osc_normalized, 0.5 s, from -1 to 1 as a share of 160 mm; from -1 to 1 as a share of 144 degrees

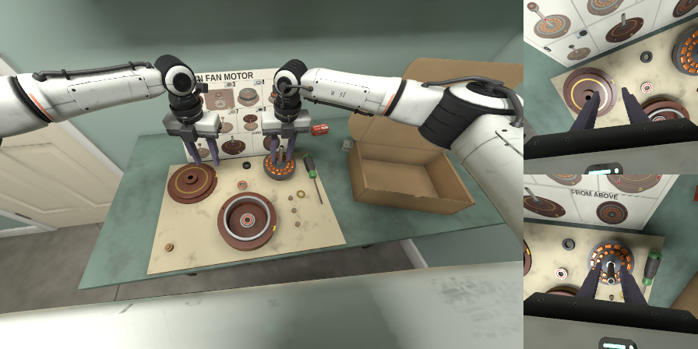R 535 -107 87, 0 0 -100, 1 -100 0, 40. L 519 133 109, 0 0 -100, -18 -98 0, 50. Base. Camera 143 -7 534, 59 -5 -81, -9 -100 0

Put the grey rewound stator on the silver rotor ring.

[0.000, 0.000, 0.010, 0.000, 0.000, 0.000, 0.99, 0.000, 0.000, 0.000, 0.000, 0.000, 0.000, 0.22, 0.000, 0.000, 0.000]
